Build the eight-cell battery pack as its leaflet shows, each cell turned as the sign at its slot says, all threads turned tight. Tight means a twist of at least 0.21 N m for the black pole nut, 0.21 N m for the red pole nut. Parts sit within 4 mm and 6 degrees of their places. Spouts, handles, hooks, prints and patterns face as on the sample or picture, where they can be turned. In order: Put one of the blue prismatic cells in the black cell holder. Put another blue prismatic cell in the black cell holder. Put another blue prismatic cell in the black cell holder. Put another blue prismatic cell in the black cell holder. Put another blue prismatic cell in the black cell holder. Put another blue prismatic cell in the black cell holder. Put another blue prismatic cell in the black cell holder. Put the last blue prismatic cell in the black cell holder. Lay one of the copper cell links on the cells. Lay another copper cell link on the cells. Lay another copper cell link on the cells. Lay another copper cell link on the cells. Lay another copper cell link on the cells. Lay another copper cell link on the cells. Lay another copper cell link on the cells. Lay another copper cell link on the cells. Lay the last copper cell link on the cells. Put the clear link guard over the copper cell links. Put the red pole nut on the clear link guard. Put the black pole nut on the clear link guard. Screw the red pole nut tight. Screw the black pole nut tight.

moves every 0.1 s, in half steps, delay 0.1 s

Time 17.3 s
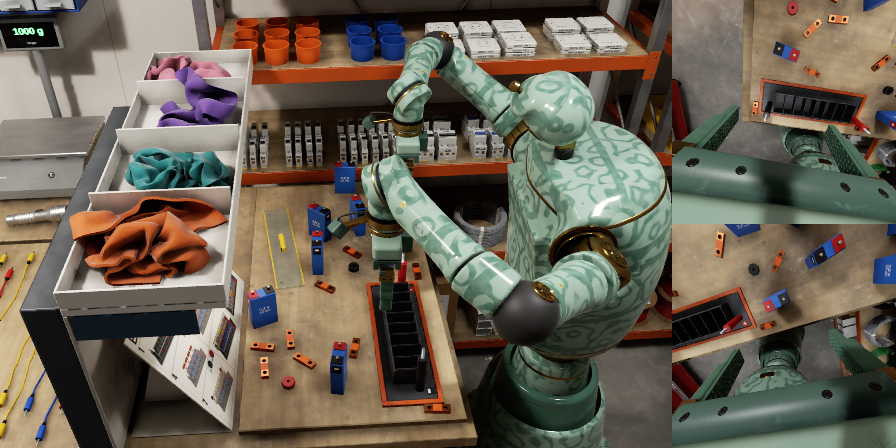C538 R538707559501600500501500600110e559657628 L519699464501600500501500600110e565664412

hold
B500504496
B499514485
R502498498 L502500498 B498527471
B498538459
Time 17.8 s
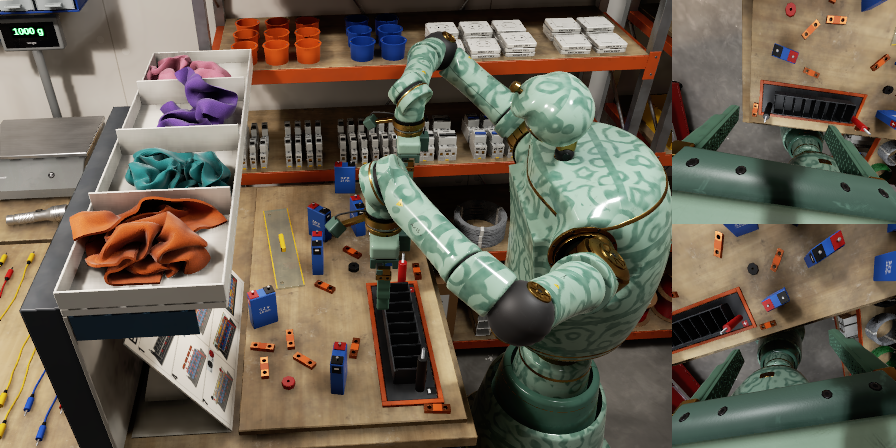C538 R539707558501600499504501600110e561657627 L517699464501600500504500600110e563664411

B498545452
R500500498 B498546449
B498544452
L500498502 B499536460
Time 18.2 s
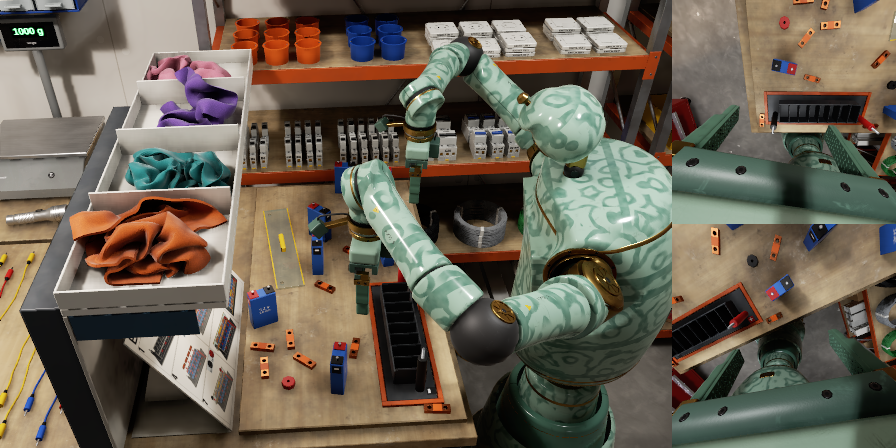C538 R544707552501600500518500598110e575657618 L510700461501600500518500598110e549664404

B499525472
B499512487
hold
hold
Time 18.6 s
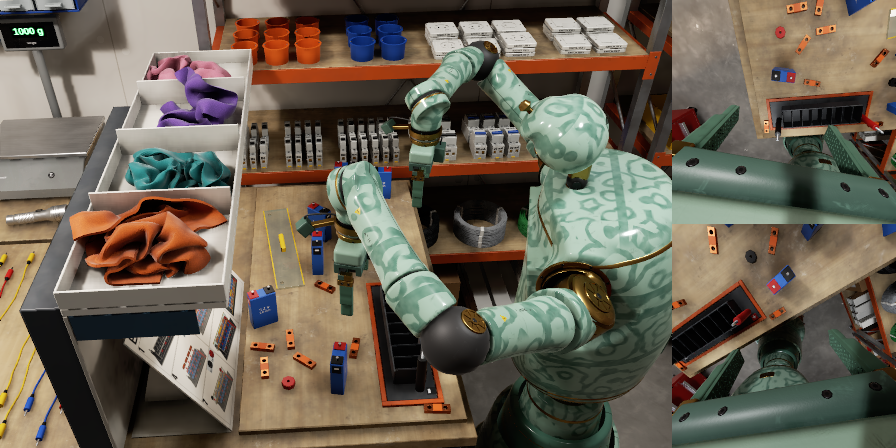C538 R546707549501600500524500597110e583657612 L506700461501600500525500597110e539664400

hold
hold
R491504518500506500468 L505506522500498500468
R480510542500514500500 L512514551500496500500
